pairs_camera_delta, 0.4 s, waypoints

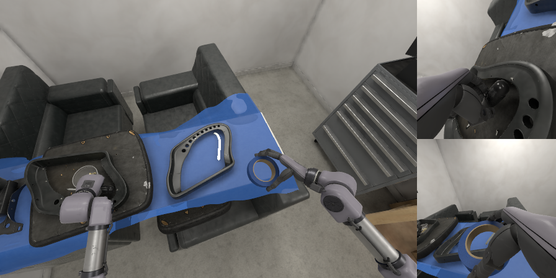R 199 117 634, -77 39 52, -20 -90 38, 96, tips 16 -15 122, 26 109 121, 5 109 122, -17 115 116, -42 110 98. L -459 210 731, -39 47 79, 5 87 -49, 20, tips 15 -30 124, 22 -66 125, 5 -65 125, -11 -40 59, -27 -38 53. Base. Head -8 59. Camera 1701, 0 -51 -86

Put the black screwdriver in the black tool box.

R: position x=-1 y=+0 z=+1 rotation rx=+0.2 ry=+0.7 rz=+0.2 grip=-3 thumb thumb_x=+1 thumb_y=+14 thumb_z=+4 index index_x=-1 index_y=-7 index_z=+2 middle middle_x=+0 middle_y=-9 middle_z=+1 ring ring_x=+0 ring_y=+0 ring_z=+0 little little_x=+0 little_y=+0 little_z=+0 | L: position x=+10 y=-36 z=-60 rotation rx=+0.0 ry=+0.1 rz=-0.1 grip=-15 thumb thumb_x=+2 thumb_y=-12 thumb_z=-3 index index_x=-1 index_y=+6 index_z=-2 middle middle_x=+0 middle_y=+6 middle_z=-2 ring ring_x=+0 ring_y=-2 ring_z=-3 little little_x=+0 little_y=-1 little_z=-2 | base forward=+0 left=+0 turn_left=+0.1
